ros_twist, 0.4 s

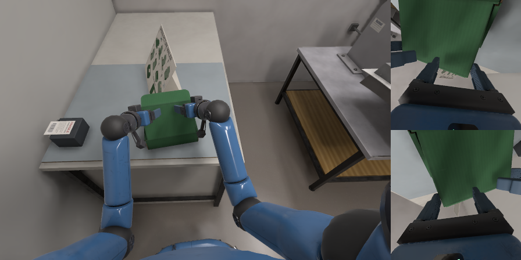R 635 -38 206, 71 39 -59, -33 92 21, 77. L 621 115 204, 75 -29 -59, 20 96 -21, 76. Base. Camera 105 -9 763, 59 -7 -80, -12 -99 0

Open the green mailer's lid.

right_twist: {linear: {x: -0.133, y: -0.013, z: 0.025}, angular: {x: 0.10, y: -0.68, z: 0.10}}
right_gripper: {position: 0.075}
left_twist: {linear: {x: -0.132, y: -0.007, z: 0.027}, angular: {x: -0.02, y: -0.68, z: -0.10}}
left_gripper: {position: 0.075}
cmd_vel: {linear: {x: 0.000, y: 0.000}, angular: {z: 0.000}}
